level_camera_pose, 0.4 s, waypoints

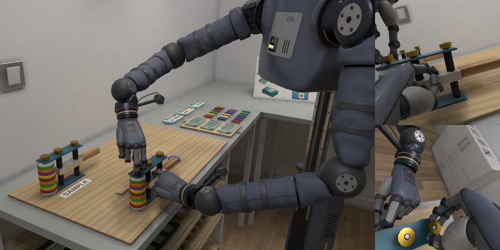R -125 429 805, -1 100 1, 35 1 -94, 17, tips 15 31 124, 24 63 125, 6 63 126, -9 40 58, -21 40 52. L -44 530 850, -24 73 65, 77 54 -33, 0, tips 33 -78 94, 29 -110 122, 6 -40 64, -10 -37 59, -22 -38 54. Camera 1423, 1 35 94, 100 -4 0
R469607451499600501535501406017t500500500i500500500m500500500r500500500l500500500 L489633462476573565577554467000t500500500i500500500m500500500r500500500l500500500

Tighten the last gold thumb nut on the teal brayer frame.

R468608451500600501469501405002t501513496i498494498m500492497r499501499l500501499 L489636462479575563579551466000i493525504l501501500
